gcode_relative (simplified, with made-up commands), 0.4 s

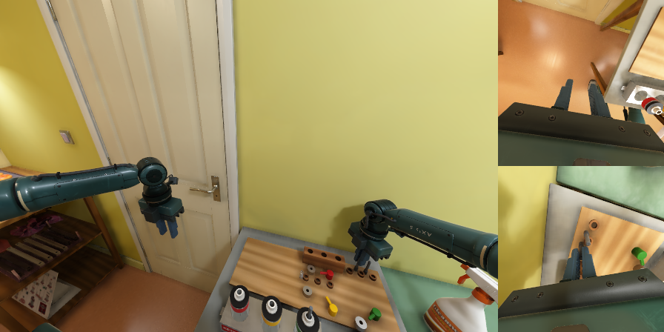R 591 -213 63, 0 0 -100, -87 -49 0, 6. L 401 380 191, 1 0 -100, 0 -100 0, 31. Base. Camera 117 28 588, 86 28 -42, 31 -95 0

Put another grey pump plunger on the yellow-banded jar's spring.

T1 G91 G1 X-11.3 Y12.8 Z60.6 A0.0 B0.0 C0.0 S5.6
